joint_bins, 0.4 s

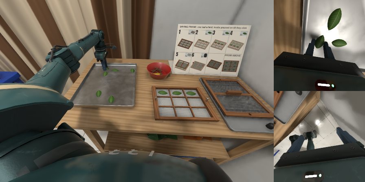R joints -27 125 24 106 118 -75 27, 418 -360 129, 0 0 -100, 0 -100 0, 110. L joints 79 52 -67 34 74 -92 -78, 530 580 16, 0 0 -100, -85 -52 0, 29. Torso joints 276. Base. Head 32 44. Camera 98 43 408, 61 38 -69, 53 -85 0

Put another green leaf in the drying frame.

128 128 128 128 128 128 128 255 130 130 128 131 127 125 129 64 128 128 128 128 128 128
